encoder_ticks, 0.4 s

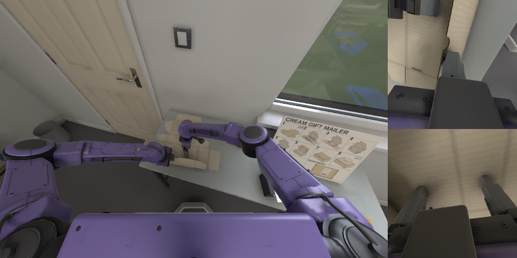R joints 72 -2 67 55 -72 -73 2, 504 37 15, 0 0 -100, 98 -18 0, 94. L joints 77 51 64 120 -116 -58 2, 401 127 65, 24 -22 -95, -95 12 -28, 0. Torso joints 842. Base. Head 0 55. Camera 116 -1 768, 58 0 -82, 0 -100 0
2871,2023,2811,2674,1227,1216,2070,94,2926,2627,2772,3414,723,1392,2071,0,842,0,0,2048,2047,2675

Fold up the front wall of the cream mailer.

2850,2009,2808,2640,1222,1227,2049,94,2974,2675,2775,3445,768,1372,2038,0,841,0,0,2048,2048,2675
